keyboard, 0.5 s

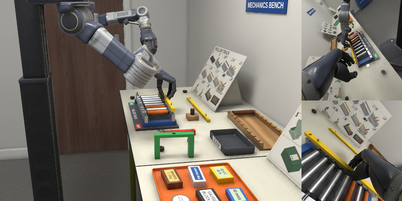R 66 420 1534, 0 100 3, 95 -1 30, 9, tips 15 32 125, 20 56 126, 4 56 126, -13 52 122, -28 51 110. L -31 263 1803, 0 100 0, -24 0 97, 26, tips 15 -26 125, 21 -67 126, 4 -67 125, -13 -68 122, -27 -69 109. Base. Camera 511, 0 28 96, 100 2 0

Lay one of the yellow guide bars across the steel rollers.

R> a2 f2 w1 x9
